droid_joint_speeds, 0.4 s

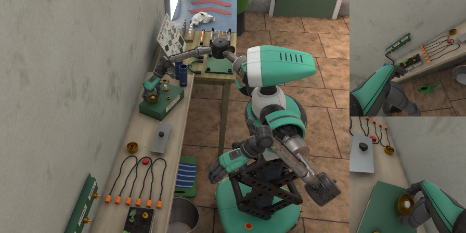R joints 112 71 -105 89 103 -50 -18, 589 -362 89, 1 -2 -100, 86 50 0, 53, tips 14 10 124, 24 78 125, 6 78 125, -10 41 57, -21 41 52. L joints 111 102 -53 117 100 -97 17, 351 428 335, 0 0 -100, -100 1 0, 96, tips 15 12 123, 21 -106 124, 4 -106 125, -13 -107 122, -28 -104 102. Torso joints 197. Base. Camera 607 1194 1316, -7 -75 -66, -99 11 -2

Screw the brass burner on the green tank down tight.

[0.17, -0.02, -0.18, 0.48, -1.46, -0.29, 2.54, 0.61, 0.000, 0.000, 0.000, 0.000, 0.000, 0.000, 0.000, 0.000, 0.000, 0.000, 0.000, 0.000, 0.000, 0.000, 0.000, 0.00, 0.00, 0.00, 0.00, 0.00, 0.00, 0.00, 0.00, 0.000, 0.000, 0.000, 0.000, 0.000, 0.000, 0.000, 0.000, 0.000, 0.000, 0.000, 0.000, 0.000, 0.000, 0.000, 0.001, 0.000, 0.000, 0.000]
